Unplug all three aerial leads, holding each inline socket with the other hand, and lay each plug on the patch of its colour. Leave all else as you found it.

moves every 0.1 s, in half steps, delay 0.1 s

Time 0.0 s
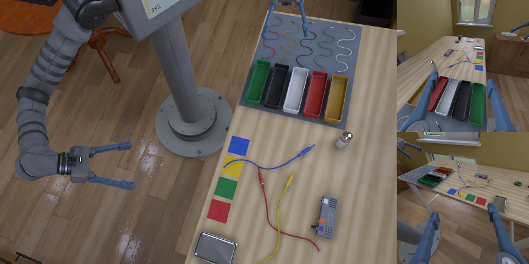C565 R425710312585551511520486403124e332704375 L550708422491541409402514516124e560639554

hold
Re492488500
Re479468501
Re469450499
Re466440499
Re468438498
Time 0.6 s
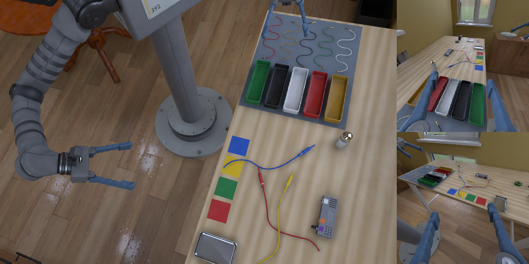C565 R425710312585551511521486403124e329699375 L550708422491541409402514516124e560639554

Re470438498
Re475438497
Re477438497
Re482440495
Re485442495
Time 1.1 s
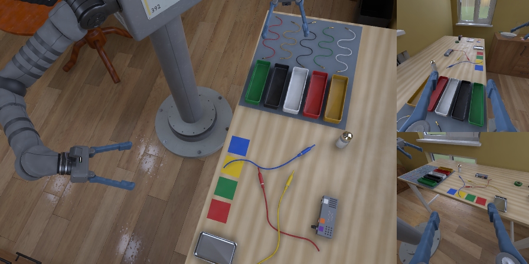C565 R425710312585551511520487403124e323686374 L550708422491541409402514516124e560639554

Re489446494
Re492450494
R500500500500500500460e493456496 L500500500500500500460
R506502500504504499460 L500504492500504500460
R514506500507508496460 L500510483500508500460
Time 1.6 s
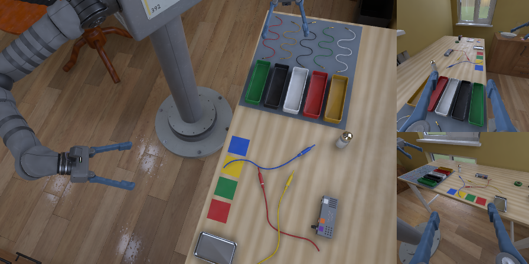C565 R425710312585551511520487403124e320673372 L550708422490541409402514517117e561640554

R521508502509512495500 L501514475500510500460e513564499
R523508501510514496460 L499514473500512500460e514572498
R520508501510514496460 L496514473500514500460
R520508501511514495460 L498514472503514500460
R523510501513516493460 L497518467503518500482
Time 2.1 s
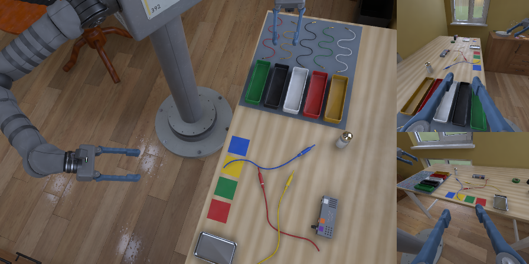C565 R429712313587548507511493401052e320674373 L549711417483541410404514524036e563652553

R534514501517524492482 L496528449503524500500
R547520503521530491500 L493538429503530500500
R554522501524534488500 L490544411503532500500
R554522501526536487500 L484546402506528500500
R554522501527538485500 L481548399508518500500e537574385
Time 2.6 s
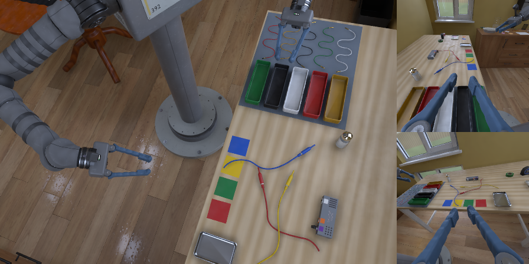C565 R439716313591541495490510401023e320676373 L547719401464543417412513545031e573671536

R554522501529538487500 L479548399510510499500e531556382
R555524503529536487500 L476548399511502497500
R552524503527534488500 L474544403511498497500
R542520501521530491500 L478536419511494497500
R533514499517524492500 L483528436509494497500
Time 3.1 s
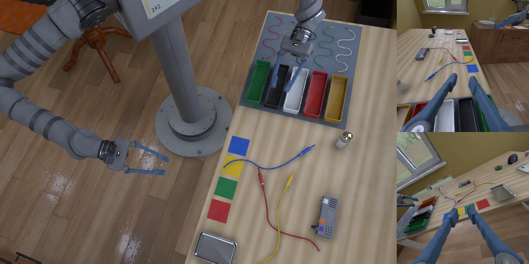C565 R451721314591536479467532411023e323672368 L542729379461550423414509550031e578681511

R527512499513520493500 L489522450507494499500
R524512499513518493500 L488520453507494499500
R523510501511516495500 L488520456
R520508501511514495500 L488518459504496499500
R520508501510514496500 L490518463504496499500
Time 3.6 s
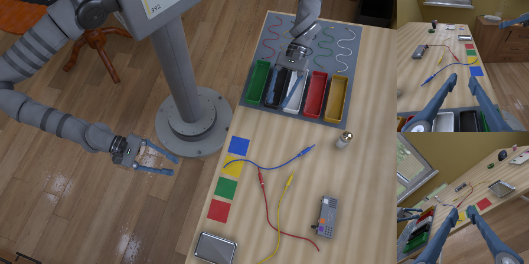C565 R456723314589534470457542420023e327670363 L540734369463553424412507547031e579684499

R518510502510514496500 L490516463504496499500
R518510502510514496500 L490516463504496499500
R516512502510512496500 L491516464504498499500
R514510500509510497500 L491514470504498499500
R513506499506508497500 L494510476504498499500
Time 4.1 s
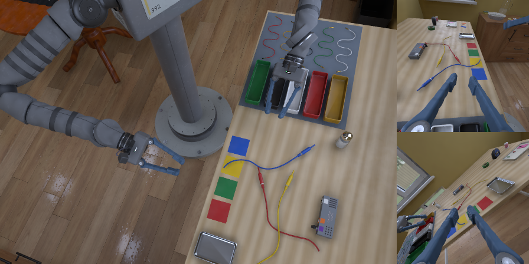C565 R460725314587533464452549427023e329671361 L538737361465556425411507546031e578685492

R511506500506508497500 L492508480
R510506502506508497500 L495508480503498500500
R510504502506508497500 L495510480503498500500
R511504500506506497500 L495510480503498500500
R511504500506506497500 L492508477e491518479
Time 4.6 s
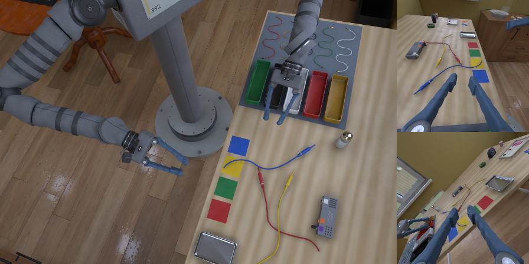C565 R462726314586533461448553433023e331674360 L536739357466558426411506545031e577687486

R511506500506508497500 L478504471501502499500e469568479
R511506500506508497500 L484504474501500499500e442624489
R514506500509510497500 L494512473504498499500e406670488
R520510501510514496500 L505522468506494500500e379672469
R525512501514518495500 L498530455507492499500e374642446
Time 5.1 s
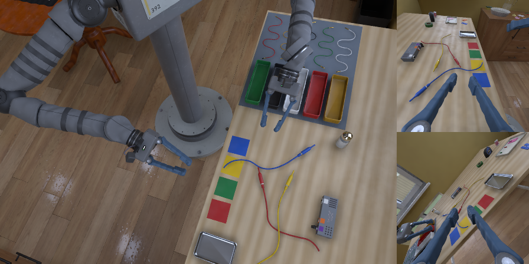C565 R465727314584534457446557439023e333677359 L534740351466560427411505545031e569704482

R530516502516520493500 L492532445507492499500e386598429
R538518502519526491500 L482536429509492497500e399560411
R547522503523532489500 L475540413511492497500e414528397
R551524501527536488500 L469544400513492496500e428502389
R552524503527536488500 L469542397513492496500
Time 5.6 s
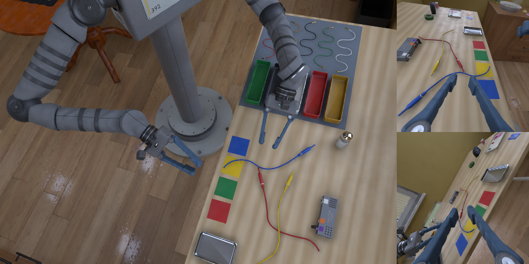C565 R473731314577535447440568458023e340688356 L531748337470565430409502541031e545725466

R551526504527536488500 L470538404513492496500
R551526504527536488500 L474532414510492496500
R552526503527536488500 L480524436507494496500
R552526503527536488500 L486516456504496496500
R552526503527536488500 L494506476
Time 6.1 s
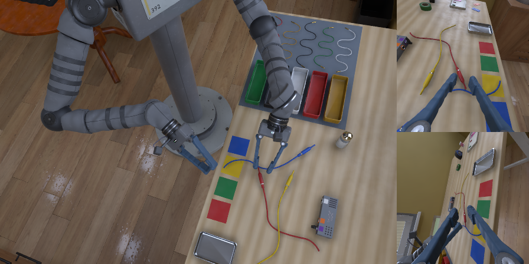C565 R486737315563542435441580494023e361710356 L525757318474571435407499537031e533719443

R551526504527536488500
R548524504527536488500
R545522504524532488500
R537516504519526491500
R525514503514518495500
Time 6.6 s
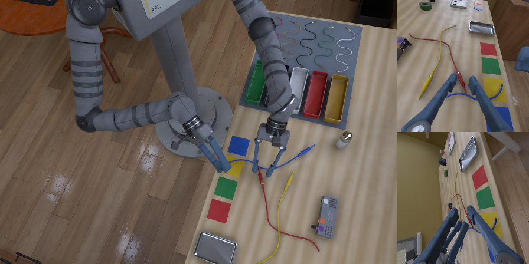C565 R495742316552550430449583522023e377722361 L525757317475572435407500536031e533718442

R513506502 L499500499
hold
R503500500500502500500
hold
R500500500
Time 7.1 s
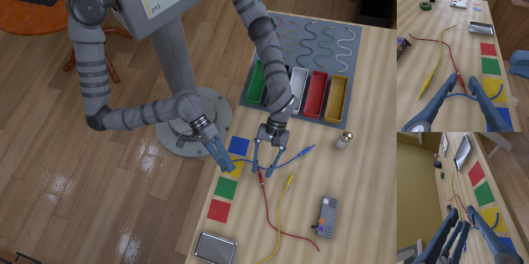C565 R498743316548552429452583529023e384726363 L525757316475571435407500536031e533718442

L500502500
L497512494
L496524490
L495534486
L495536486
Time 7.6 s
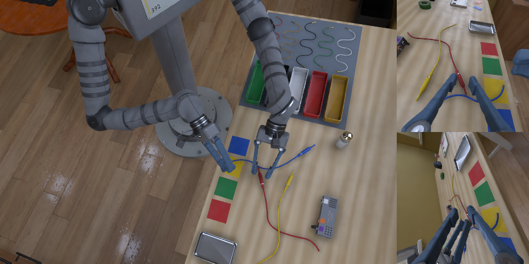C565 R498743316548552429452583529023e384726363 L525759315475571435407500537031e532718441

L495530489
L497520491
L500510497
hold
L500504500500500500469
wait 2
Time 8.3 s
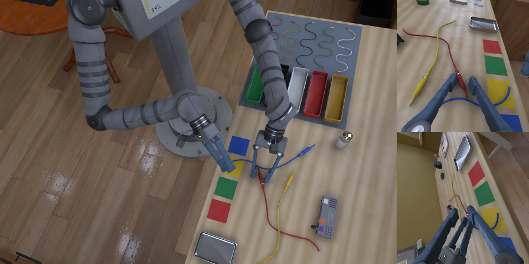C565 R498743316548552429452583529023e384726363 L524764313475571435407500537031e529718439

hold
hold
hold
R501502499 L500500500
R504504499497500497500 L500486500
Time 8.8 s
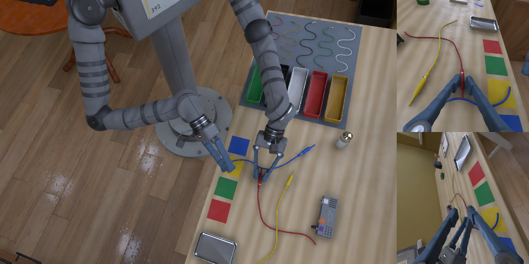C565 R498743316548552429452583529023e384726363 L524764313475571435407500536011e529718439

R509506497497502494500 L497468503501502501500
R513510496493506490500 L487444507503510509500
R517512495492508488500 L476434515505522514500
R516512496492508488500 L465442522509532521500
R513508496495506491500 L460458527511538523500
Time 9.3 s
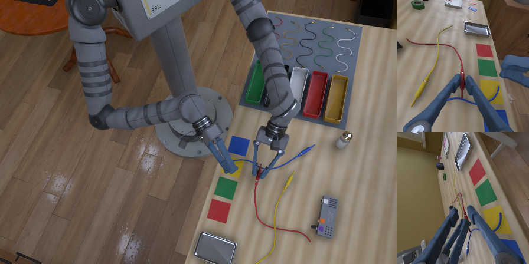C565 R500745315548547426458586527023e386728365 L521755315467571438410495543011e531716438

R507504499497502494500 L458470526512538524500
L461476526511536523500
L468480519508528517500
L478486515505520511500
hold
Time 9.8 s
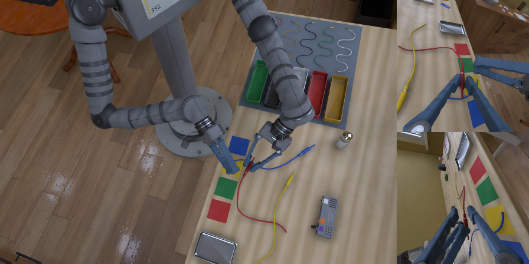C565 R501746315548544424461588526023e387729367 L513749320442568455425478563011e532707431

L494496503
hold
hold
R509506495500502500500
R519512491
R526518487
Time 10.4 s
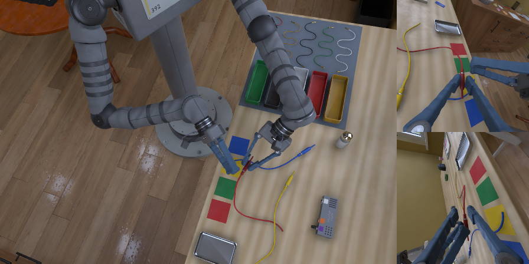C565 R501746315548544424461588526023e387729367 L512749321440567457428476565011e531705430

R526518487501502499500
R520516489
R514510492
R509506495
hold
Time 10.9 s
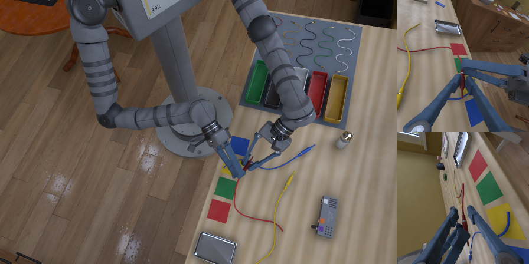C565 R506750312547544424462588527023e392730367 L512749321440567457428476565011e531705430

hold
R500500500500500500476
hold
hold
hold
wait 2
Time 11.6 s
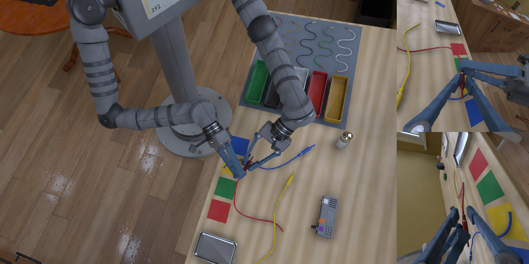C565 R507750312548544424462588527010e393730367 L512749321440567457428476565011e531705430

L500500500500498500500
L501500499503486500500
R499500499 L504502499506476497500
R493500493 L503502500506476497500
R488498484
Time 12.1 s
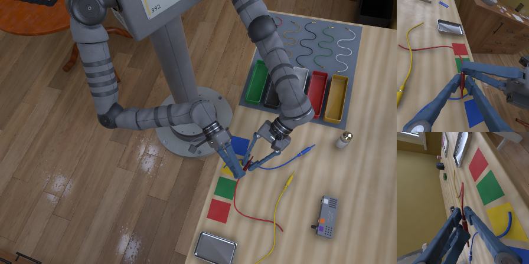C565 R507750312548544424462588527007e393730367 L513749321444569453422476558011e532709433

R479498473
R474498464499502501500 L504500502500500500500
R467500454 L507502504
R466500452
R469500455
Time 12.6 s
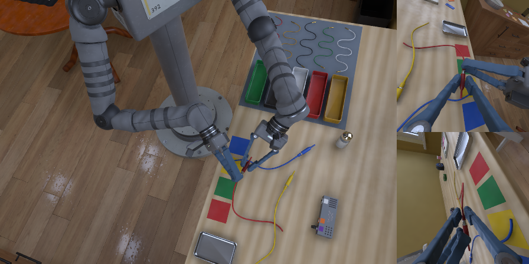C565 R504750309549544425462588527007e390728365 L511749320446568451420476555011e531710433

R481500471
R489500486
hold
hold
hold
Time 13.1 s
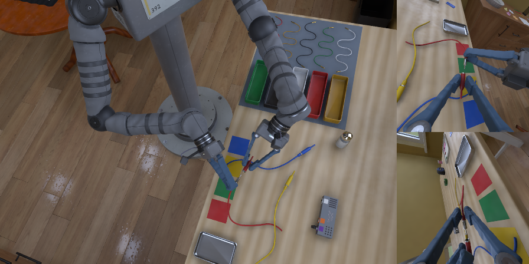C565 R500750302547544424462588527007e386726363 L513749321446569452420476555011e532710434

R500496497498496504500 L504504493499496496500
R499494493500492508500 L510508488496492493500
R495486486500484517500 L520516475493486487500
R493484481498478524500e480448453 L529524464492478483500
R491482479498472530500 L537530454489474480500
